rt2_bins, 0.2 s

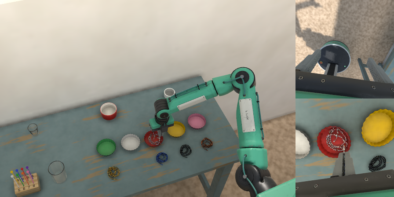R 264 -694 79, 0 0 -100, -100 6 0, 3. L 571 -88 322, 0 0 -100, 0 -100 0, 110. Camera 697 136 1523, -25 -57 -78, -92 39 1

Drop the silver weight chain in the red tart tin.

0 133 118 113 128 128 128 255 128 128 128 128 128 128 0
